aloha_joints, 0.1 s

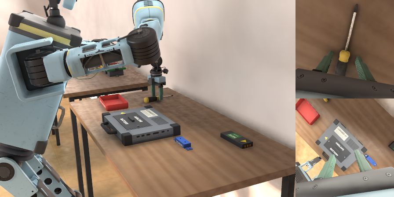R joints 122 16 -70 94 -81 94 13, 463 20 345, 7 30 -95, 93 -37 -5, 52. L joints 101 50 -94 57 -90 75 32, 585 474 23, 0 0 -100, 41 -91 0, 60. Torso joints 433. Base. Camera 173 -1448 584, 18 94 -28, 98 -20 -5
[1.765, 0.865, -1.636, 1.000, -1.564, 1.301, 0.556, 0.54, 2.130, 0.286, -1.220, 1.649, -1.410, 1.632, 0.230, 0.47, 0.433, 0.000, 0.000, 0.000]

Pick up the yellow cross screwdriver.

[1.743, 0.853, -1.635, 0.977, -1.564, 1.279, 0.548, 0.54, 2.130, 0.286, -1.220, 1.648, -1.410, 1.632, 0.229, 0.47, 0.433, 0.000, 0.000, 0.000]
